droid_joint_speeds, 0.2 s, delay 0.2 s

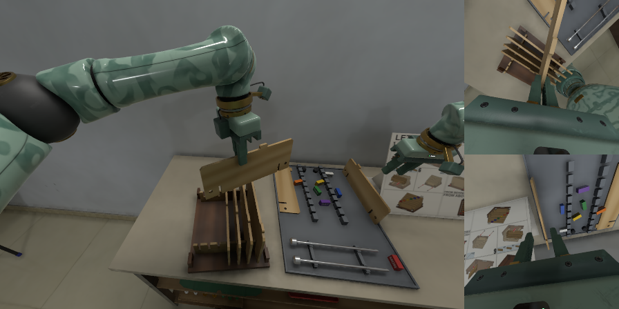R joints 102 72 -92 82 -120 94 -14, 536 -512 979, 22 -1 -97, 8 100 1, 34. L joints 113 11 -86 86 143 -112 49, 468 -21 1085, -4 -12 -99, -89 -44 9, 5. Torso joints 293. Base. Head 0 39. Camera 170 0 1339, 78 0 -63, 0 -100 0

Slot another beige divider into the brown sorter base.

[-0.01, 0.00, 0.00, -0.01, 0.01, -0.01, 0.00, 0.69, 0.11, 0.47, -0.17, 0.60, -0.25, 0.54, 1.11, 1.00, 0.004, 0.000, 0.000, 0.00, 0.00, 0.00]
